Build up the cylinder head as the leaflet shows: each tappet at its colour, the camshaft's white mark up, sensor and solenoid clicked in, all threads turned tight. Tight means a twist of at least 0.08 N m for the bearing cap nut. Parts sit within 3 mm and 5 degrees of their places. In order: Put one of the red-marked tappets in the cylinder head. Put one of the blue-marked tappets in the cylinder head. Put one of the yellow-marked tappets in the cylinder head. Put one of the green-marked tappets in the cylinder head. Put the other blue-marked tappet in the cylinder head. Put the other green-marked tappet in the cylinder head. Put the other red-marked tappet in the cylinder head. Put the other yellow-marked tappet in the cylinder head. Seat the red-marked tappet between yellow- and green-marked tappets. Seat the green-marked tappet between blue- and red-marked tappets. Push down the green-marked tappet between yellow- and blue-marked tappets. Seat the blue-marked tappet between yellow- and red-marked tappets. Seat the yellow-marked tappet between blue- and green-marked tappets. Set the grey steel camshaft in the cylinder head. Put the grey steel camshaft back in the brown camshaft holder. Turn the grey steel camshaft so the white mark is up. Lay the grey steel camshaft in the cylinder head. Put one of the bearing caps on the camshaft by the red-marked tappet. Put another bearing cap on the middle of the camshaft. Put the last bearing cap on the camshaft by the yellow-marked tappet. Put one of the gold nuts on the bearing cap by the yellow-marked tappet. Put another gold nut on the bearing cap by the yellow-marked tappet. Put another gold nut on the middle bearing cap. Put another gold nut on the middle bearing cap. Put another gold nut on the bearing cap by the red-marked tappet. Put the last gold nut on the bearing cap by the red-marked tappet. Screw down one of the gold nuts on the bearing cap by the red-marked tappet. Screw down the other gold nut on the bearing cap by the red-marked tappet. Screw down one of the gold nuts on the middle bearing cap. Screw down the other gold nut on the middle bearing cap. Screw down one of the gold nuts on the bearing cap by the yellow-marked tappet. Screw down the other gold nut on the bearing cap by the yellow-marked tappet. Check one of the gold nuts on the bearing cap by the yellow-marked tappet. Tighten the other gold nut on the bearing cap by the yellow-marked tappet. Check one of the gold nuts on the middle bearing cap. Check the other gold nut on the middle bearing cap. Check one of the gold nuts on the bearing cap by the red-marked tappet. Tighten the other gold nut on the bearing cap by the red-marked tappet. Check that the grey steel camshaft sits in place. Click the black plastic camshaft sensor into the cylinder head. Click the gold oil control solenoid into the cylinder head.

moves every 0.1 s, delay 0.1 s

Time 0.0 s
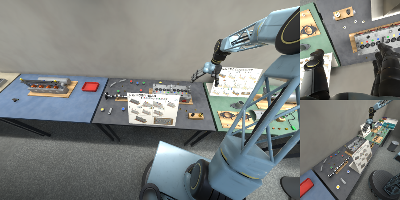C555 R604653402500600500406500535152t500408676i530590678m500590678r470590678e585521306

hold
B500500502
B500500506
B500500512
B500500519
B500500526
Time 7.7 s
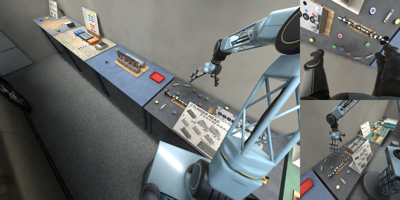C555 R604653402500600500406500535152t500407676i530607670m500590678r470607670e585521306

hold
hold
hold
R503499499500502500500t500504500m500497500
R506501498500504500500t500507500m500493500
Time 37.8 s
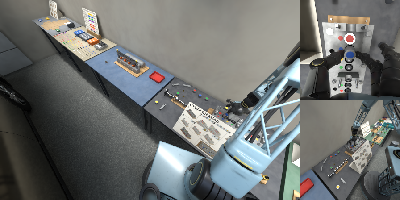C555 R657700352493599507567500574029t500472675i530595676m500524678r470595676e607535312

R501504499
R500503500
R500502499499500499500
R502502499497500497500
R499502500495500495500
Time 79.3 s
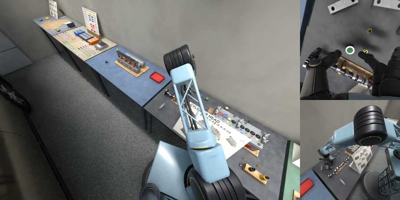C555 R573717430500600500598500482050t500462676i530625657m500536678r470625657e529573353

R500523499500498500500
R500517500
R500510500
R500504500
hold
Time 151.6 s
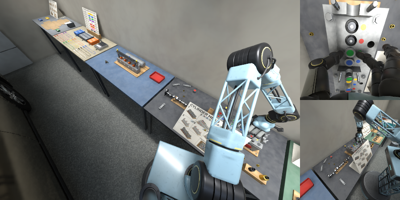C555 R690703323500600500433500425038t500468675i530606671m500529677r470604671e598566344

Rt500492501i500510492m500509502r500511492
Ri500507494r500508494
Rt500499500m500503501r500507495
Rt500505499i500501500m500495499r500503498
Rt500509498i500494505m500489498r500494505
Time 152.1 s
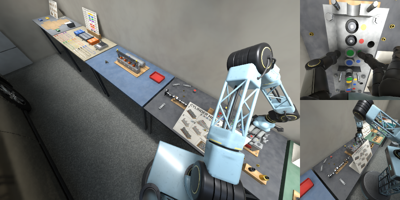C555 R690703323500600500433500425050t500460676i530623658m500534677r470622659e597566344

Rt500511498i500493506m500485497
R499502499t500510499i500492506r500492506
R499494500t500499502i500506495m500509503r500506495
R498484503m500513503r500508493
R495473509500499500500t500493501i500507494m500515502
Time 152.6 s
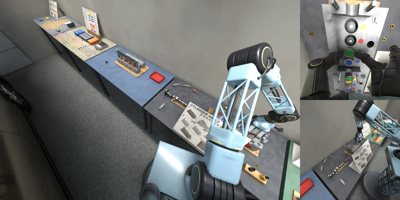C555 R689702323500600500433500425033t500469675i530618663m500525676r470617663e597566344

R490467516500498500500t500496500m500505500e476485500
R482468530499497500500
R474473543499496501500m500498500
R470480551500494501500
R469488553500493500500
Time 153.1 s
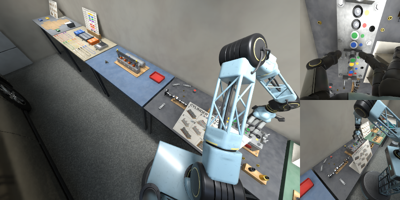C555 R682687335500600500437500423051t500463676i530625657m500536678r470624657e583558344

R468495554500492500500e465502508
R467500555500491500500
R467503555500491500500
R468504555500491501500
R468506555501490501500e477511508
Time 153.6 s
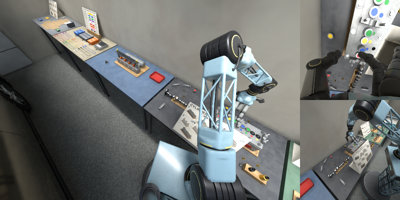C555 R665684365501600499449500414050t500462676i530625657m500536678r470624657e564558347

R468507555501490500500
R467507554501490500500
R468506554501490500500
R468507554501491500500
R468509555501491500500e486519509
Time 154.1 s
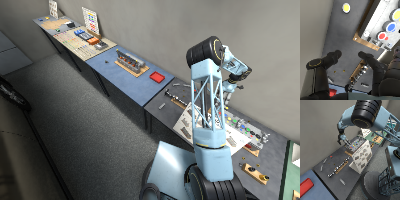C555 R647687395500600499466499406050t500462676i530625657m500535678r470624657e553565352

R468512554501491500500e488522510
R469515553501492500500e491525511
R470519551501494500500
R471525548501494501500
R476530540501495500500
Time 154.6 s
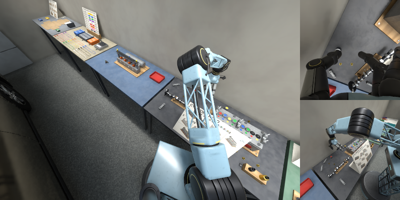C555 R630694424500600499480499402050t500462676i530625657m500535678r470624657e547578357

R483532531501497500500
R489531520
R494528512
R498523505e501516504
R500516502501499500500e500511502
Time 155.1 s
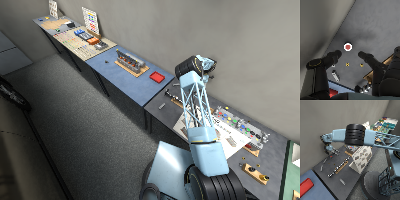C555 R620711439500600499485499401050t500462676i530625657m500535678r470624657e548593362

R500508500501499500500e500504501
hold
hold
hold
hold
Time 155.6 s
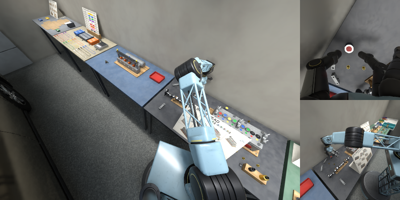C555 R620715439500600500486500401050t500462676i530625657m500535678r470624657e548596363

hold
hold
R500508501
R499517503
R500524502
R500525501
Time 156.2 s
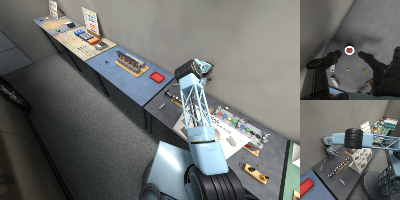C555 R620720440500600500486500401050t500462676i530625657m500535678r470624657e549599363

R499518500
R499511500
hold
hold
Rt500502500m500498500
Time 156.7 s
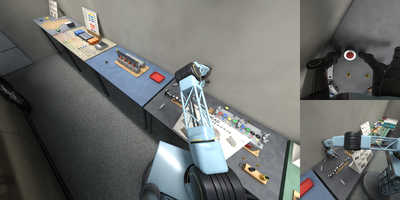C555 R620727440500600500486500401050t500462676i530625657m500535678r470624657e550604364

Rt500505500m500494500
Rt500508500m500491500
Rt500511500m500490500
Rt500511500m500495500
Rt500505500m500494500
Rt500501499i500499501m500495498r500500501
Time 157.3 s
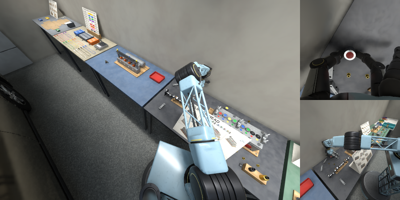C555 R620727440500600500486500401031t500472676i530625657m500526679r470624657e550604364

Rt500503498i500495504m500489496r500497503
Rt500508497i500493506m500484494r500493506
Rt500510497i500492506r500493506
Ri500492506r500492506
Ri500492506m500486496r500492506
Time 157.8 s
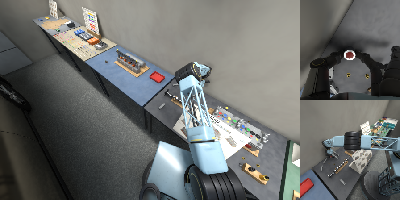C555 R620727440500600500486500401029t500472676i530618662m500524677r470619662e550604364

Ri500492505r500492506
Ri500492505r500492505
Ri500492505r500492505
R501498500i500492505r500492505
R501492499i500492504r500492505
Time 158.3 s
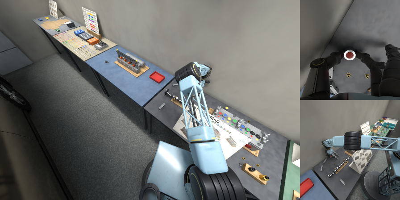C555 R620727440500600500486500401029t500472676i530606670m500524678r470607670e550604364

R501483498i500492504r500493504
R503472494e493482496
R506464490500501500500
R511458482500502500500
R517455473499503500500
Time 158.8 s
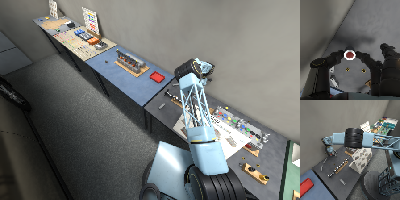C555 R621716438500600500485500401029t500472676i530596676m500524678r470598675e548596363

R522457464499503501500
R525462459499504501500e501466488
R529468454499505500500
R529472452499506500500
R531476451499507500500
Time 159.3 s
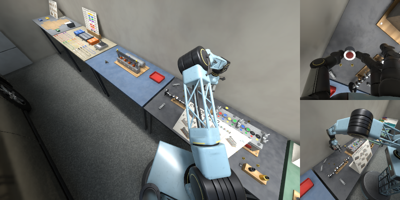C555 R633694419500600501479501402029t500472676i530596676m500524678r470598675e548576356

R532479450499508500500
R531482450499508500500e511481490
R531483449499508500500e512483491
R532485448499508500500e515484491
R533487448499509500500e518486492
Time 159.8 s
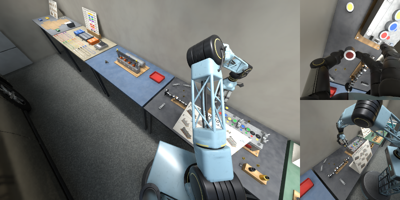C555 R650683392500600501465501406029t500472676i530596676m500524678r470598675e555562350

R532489448499509500500e519488492
R532489448499509500500e521489492
R532490448499508500500e523491492
R533492448499508500500e525493492
R533495448499508500500e527495492
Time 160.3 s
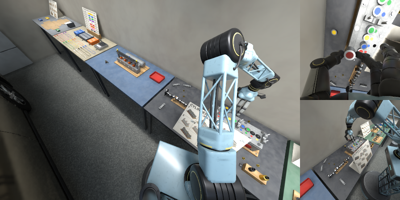C555 R667677363500600501450500413029t500472676i530596676m500524678r470598675e566555345

R532497447500508500500e529496493
R532500447500508500500
R532505448499507500500
R531513451499506499500
R529519454499505499500
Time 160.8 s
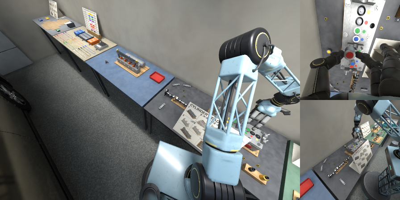C555 R685677335499600500438500421029t500472676i530596676m500524678r470598675e583553341

R523525462500504500500
R517530472e529518500
R510531483500501499500
R505528492499501499500
R502521496
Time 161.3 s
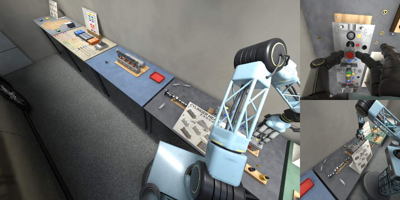C555 R696691317499600500434500425029t500472676i530596676m500524678r470598675e600561339

R501514498
R499507500
R499502500
hold
hold
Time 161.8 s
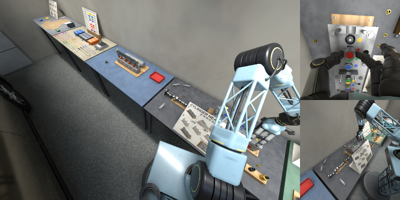C555 R697698316500600500433500425029t500472676i530596676m500524678r470598675e603565340

hold
R500499500
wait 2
R498501502497500496500
R497503503493500492500
R497505504494500494500
R499506502
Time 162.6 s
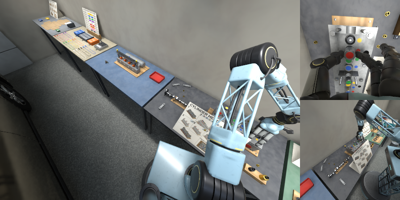C555 R696698316506600495433500425029t500472676i530596676m500524678r470598675e598566343

R501506499
R500504500
R499503501
R499504500
R499503500502500501500
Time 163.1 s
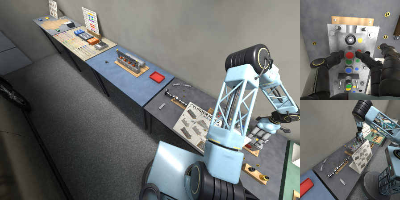C555 R696701317507599493433500426029t500472676i530596676m500524678r470598675e597568345

R499501501503500503500
R501501499504500505500
R502502498505500506500
R502502498504500504500
R501501499
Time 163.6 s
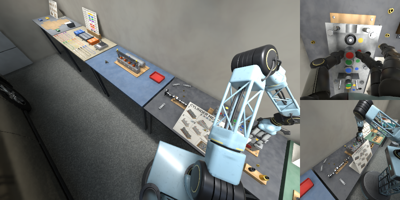C555 R696703317501600498433499425029t500472676i530596676m500524678r470598675e603567342

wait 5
R500502499
R500503499t500507498i500499500m500489497
Rt500502499m500496499
Rt500499500i500501500m500501500
Ri500501500
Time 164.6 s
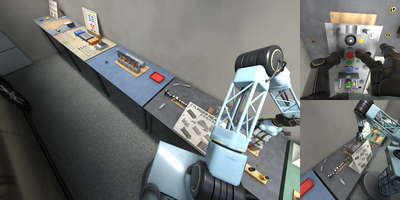C555 R697703316500600500433500425029t500472676i530595676m500524678r470598675e605566341

R500503500t500499500m500501500
Rt500499500m500501500
Rt500496500m500504500
Rt500491501i500509495m500509501r500509495
Rt500489501i500517490m500511501r500515491
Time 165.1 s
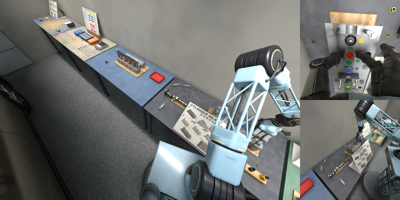C555 R697703316500600500433500425032t500471675i530596676m500526677r470598675e605567341

Rt500489501i500517490m500511501r500520487
R500503500t500491501i500516490m500509501
Ri500512491m500508501r500510492
Ri500509492m500504501r500507494
Rt500503500i500504496m500496500r500504496
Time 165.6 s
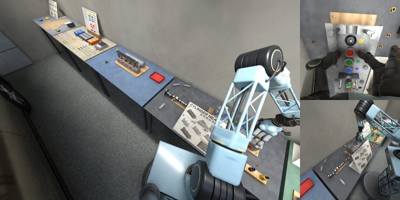C555 R697703316500600500433500425051t500461676i530620661m500535677r470620662e605567341

Rt500508499i500501499m500489499r500499500
Rt500511498i500497502m500484497r500493505
Rt500511498i500494505r500492506
R499501499t500500501i500510492m500508502r500505496e499504503
R499494500500499500500m500511503
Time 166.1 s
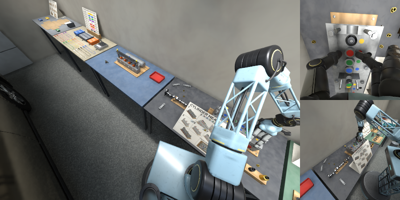C555 R697703317500600500433501425036t500465675i530613667m500525676r470617663e605566340

R499485503500496500500t500496502i500510492
R496477507499489500500t500496500i500504496m500505500
R493473511499481500500t500497500
R489476512500472501500
R485482509500466501500e487476489
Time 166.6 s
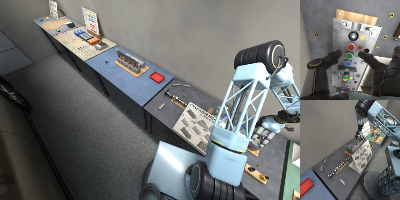C555 R695694319501600500446500416049t500463676i530624657m500536678r470624657e600561339

R482488505500463500500e487477488
R480491504500462500500e489475486
R480493501500462500500m500499500e492475484
R481495500500462500500
R481496500500462500500
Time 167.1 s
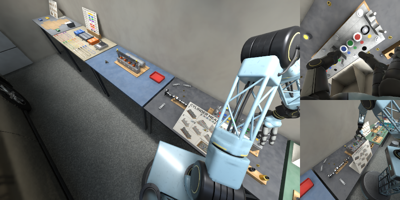C555 R685687322500600500513500401050t500462676i530625657m500536678r470624657e594547332

R482496500499462500500
R484497501499462500500
R485498503500462501500
R487497504500463501500
R488498505500463500500e500488486
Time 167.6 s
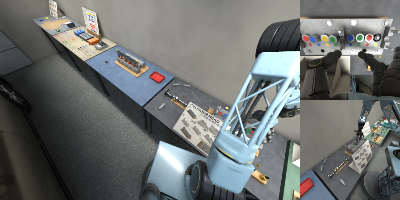C555 R676686323500600500576500435050t500462676i530625657m500535678r470624657e593535321

R490499508500462500500
R493499511500462500500
R496499513500462500500
R498499515500462500500
R499499518500462500500
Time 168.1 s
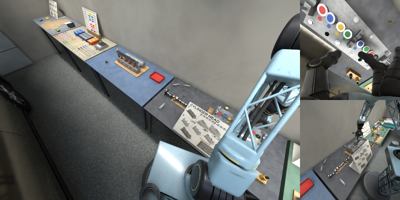C555 R671685328500600500600500502050t500462676i530625657m500535678r470624657e594530314

R501500519500463500500
R504501522500463500500e509503498
R506501525500462500500e511505500
R507502528500462500500e513506500
R509502528500463500500e515508500
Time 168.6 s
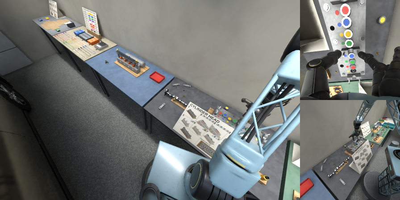C555 R673685339500600500573500568050t500462676i530625657m500535678r470624657e600530311

R511503531500463500500e517510502
R513504534501462500500e518512503
R513506535501462500500
R514507537501462500500
R514509538500463500500
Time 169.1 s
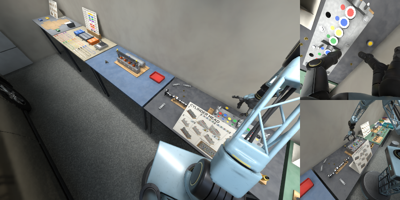C555 R678687357500600500510500600050t500462676i530625657m500535678r470624657e609536313

R514512539500463500500
R512518540501463500500
R510525537501464499500
R506533530501471499500
R502537523501479500500
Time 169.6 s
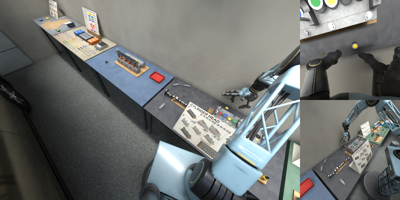C555 R685696378500600499442501582050t500462676i530625657m500535678r470624657e621551319

R500535514501487500500
R499531506501494499500
R499523502501498499500e503513507
R499515500e501508505
R500508500501500500500e501504502
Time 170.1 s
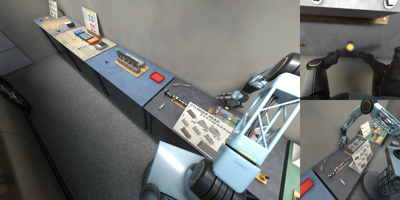C555 R686713385500600499425500566050t500462676i530625657m500535678r470624657e627564324

hold
hold
hold
hold
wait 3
R499509500500497500500
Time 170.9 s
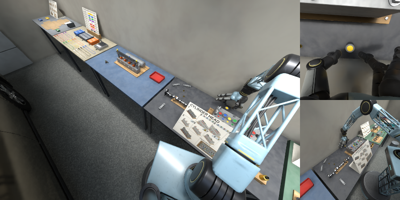C555 R686715385500600500425500566050t500462676i530625657m500535678r470624657e628565325

R498518500500494500500
R499523500500495500500
R500521500
R500515500
R500509500
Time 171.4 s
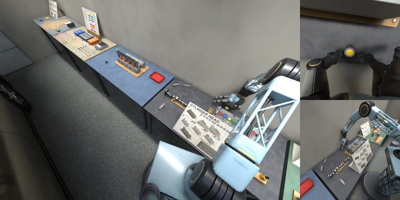C555 R685724385500600500421500561050t500462676i530625657m500535678r470624657e630571326

hold
hold
Rt500502500m500499500
R500500500t500506500m500495500
Rt500509500m500492500
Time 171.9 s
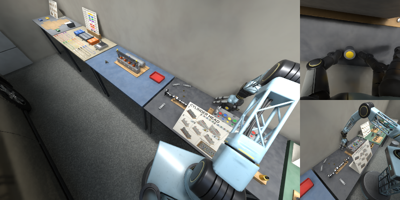C555 R685726385500600500421500561048t500463676i530625657m500535678r470624657e631573327

Rt500511500m500490500
Rt500507500m500493500
Rt500503499i500498502m500496499r500499501
Rt500506498i500494505m500490497r500494505
Rt500509497i500493506m500486495r500493506
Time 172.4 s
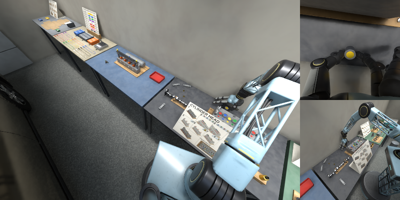C555 R685726385500600500421500561031t500472676i530624658m500526678r470624658e631573327

Rt500509497i500492506r500492506
Rt500510497i500492506m500486496r500492506
Ri500492506r500492506
Ri500492505r500492505
Ri500492505r500492505
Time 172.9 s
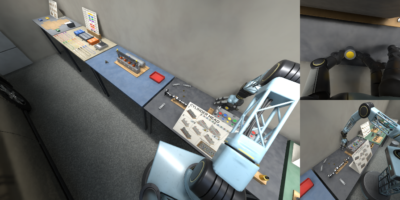C555 R685726385500600500421500561029t500473676i530612667m500525678r470611667e631573327

R500498500i500492505r500492505
R500491499500501500500i500492505r500492505
R500482496i500492504r500492504
R502472489500504500500i500493503
R504466480500508500500
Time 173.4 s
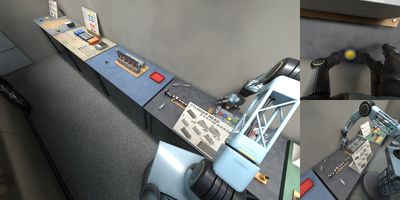C555 R685721384500600500422500563029t500473676i530599674m500525678r470599675e630570325

R508463469500514500500i500497502r500497501
R510463458499521500500
R512467451499529501500
R513472448500535501500e491472481
R514477448500537501500
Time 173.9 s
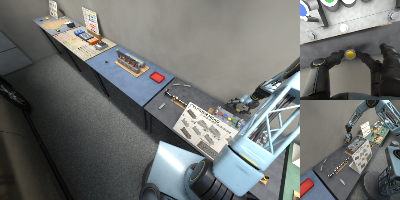C555 R691702363500600500452500588029t500473676i530595676m500525678r470595676e626552315

R513479449499538501500
R513481449499539501500
R512483449499539500500
R513485448499538500500
R513488447499536501500
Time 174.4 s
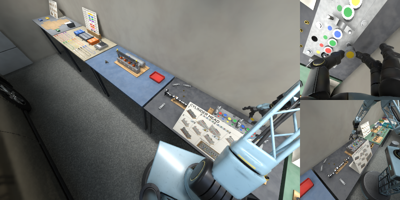C555 R698692335500600500523500597029t500473676i530595677m500525678r470595676e622540306

R513494449500530501500
R511502454500524500500e505499493
R509511466499516500500e508505499
R505518478499509500500
R504518488499504500500
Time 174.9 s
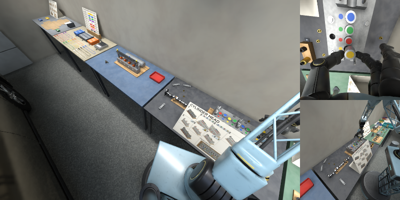C555 R704693312500600500564500576029t500473676i530595677m500525678r470595676e625538300

R502514495
R499507500500500500500
hold
hold
hold
